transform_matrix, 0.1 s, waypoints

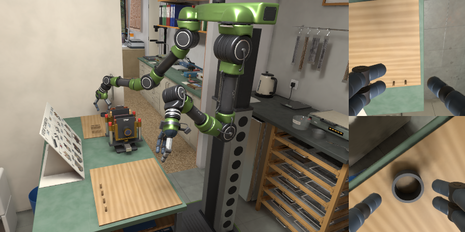R 525 -696 929, -2 1 -100, -87 50 2, 61, tips 0 -40 145, 12 38 146, -12 38 147. L 426 327 1105, 27 1 -96, 18 98 6, 50, tips 0 34 146, 12 -33 147, -12 -33 147. Base. Camera 720 1102 1605, -37 -85 -38, -92 38 4
right matrix: -0.498 -0.867 -0.019 0.525 -0.867 0.498 0.010 -0.696 0.001 0.022 -1.000 0.929; gripper: 0.061; thumb: 0.000 -0.040 0.145; index: 0.012 0.038 0.146; middle: -0.012 0.038 0.147
left matrix: -0.947 0.178 0.267 0.426 0.187 0.982 0.006 0.327 -0.261 0.056 -0.964 1.105; gripper: 0.050; thumb: 0.000 0.034 0.146; index: 0.012 -0.033 0.147; middle: -0.012 -0.033 0.147
base: 0.000 0.000 0.000

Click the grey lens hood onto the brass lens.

right matrix: -0.497 -0.868 -0.017 0.524 -0.868 0.497 0.007 -0.697 0.003 0.019 -1.000 0.912; index: 0.012 0.039 0.146
left matrix: -0.947 0.178 0.267 0.426 0.187 0.982 0.006 0.328 -0.261 0.056 -0.964 1.105
